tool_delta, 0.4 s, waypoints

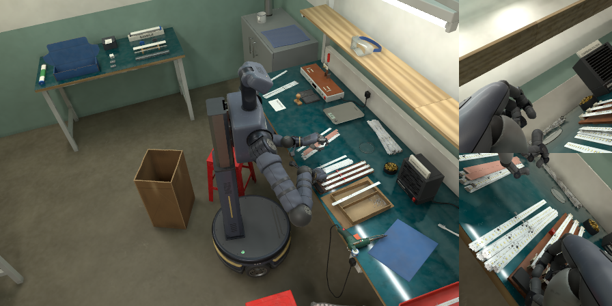R 327 1510 1276, 8 99 7, 77 -11 63, 0, tips 17 37 105, 19 52 108, 7 44 69, -10 41 61, -22 40 56. L 413 1452 1484, 84 53 -13, -52 85 9, 8, tips 17 -31 107, 18 -63 108, 7 -44 74, -10 -40 66, -21 -39 59. Base. Camera 2293, -7 70 71, 100 10 0

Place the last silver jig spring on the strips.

R500501493t500501500i500498499m500500500r500500501l500500500 L500500500500500500501t500501500i500500500m500500500r500500499l500500500 B500500500
